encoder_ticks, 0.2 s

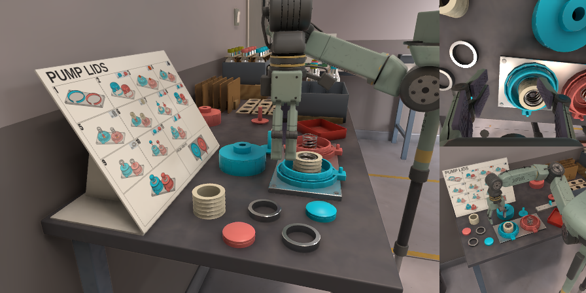R joints 31 108 -76 111 113 -96 94, 607 207 96, -1 0 -100, -18 -98 0, 75. Torso joints 570. Base. Camera 712 797 315, 4 -94 -35, -100 -3 -2
2397,3280,1186,3306,3330,954,3113,75,570,0,0,2048

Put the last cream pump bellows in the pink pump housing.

2322,3270,1141,3189,3288,950,3078,76,570,0,0,2048
